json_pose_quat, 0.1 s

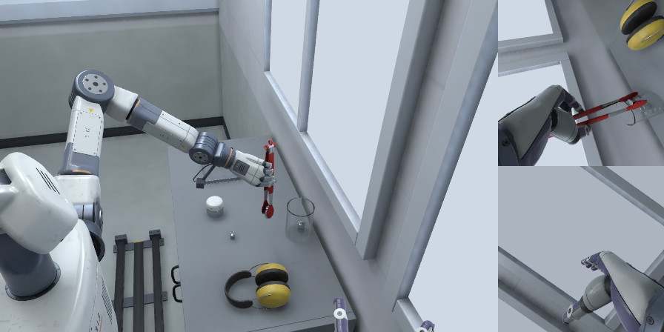R 542 -200 1443, 59 79 17, 78 -61 12, 96, tips 15 -12 123, 21 106 124, 4 106 125, -13 107 122, -28 104 102. L 564 450 1185, 77 35 -53, -42 91 0, 11, tips 15 -26 124, 16 -60 125, 7 -45 63, -10 -42 56, -22 -42 51. Base. Camera 290 -492 1953, 18 79 -59, 98 -22 0
{"right": {"position": [0.542, -0.200, 1.443], "rotation": [0.299, -0.556, -0.323, -0.705], "gripper": 0.096, "thumb": [0.015, -0.012, 0.123], "index": [0.021, 0.106, 0.124], "middle": [0.004, 0.106, 0.125], "ring": [-0.013, 0.107, 0.122], "little": [-0.028, 0.104, 0.102]}, "left": {"position": [0.564, 0.450, 1.185], "rotation": [0.473, -0.186, 0.855, 0.104], "gripper": 0.011, "thumb": [0.015, -0.026, 0.124], "index": [0.016, -0.060, 0.125], "middle": [0.007, -0.045, 0.063], "ring": [-0.010, -0.042, 0.056], "little": [-0.022, -0.042, 0.051]}, "base": [0.000, 0.000, 0.000]}

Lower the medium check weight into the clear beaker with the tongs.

{"right": {"position": [0.543, -0.202, 1.443], "rotation": [0.300, -0.556, -0.323, -0.705]}, "left": {"position": [0.616, 0.459, 1.198], "rotation": [0.472, -0.209, 0.848, 0.121], "gripper": 0.000, "thumb": [0.016, -0.043, 0.120], "index": [0.018, -0.044, 0.119], "little": [-0.021, -0.041, 0.052]}}
